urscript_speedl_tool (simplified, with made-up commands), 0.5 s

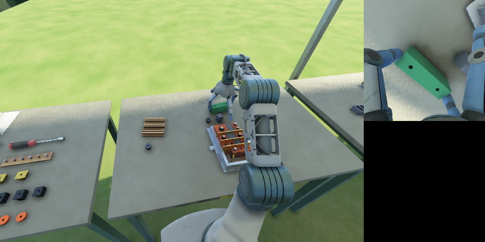R 222 603 721, -3 100 8, -95 0 -32, 113, tips 0 -66 157, 114 0 146, 0 66 157, -114 0 146. Base. Camera 652, 0 72 70, 100 0 0

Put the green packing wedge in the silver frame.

speedl(in_tool([0.099, 0.026, -0.138, 0.01, -0.01, 0.06]), a=5)
rq_move(99)
set_thumb([0.000, 0.000, 0.000])
set_index([-0.012, 0.000, 0.009])
set_middle([0.000, 0.000, 0.000])
set_ring([0.012, 0.000, 0.009])
set_base([0.000, 0.000, 0.000])
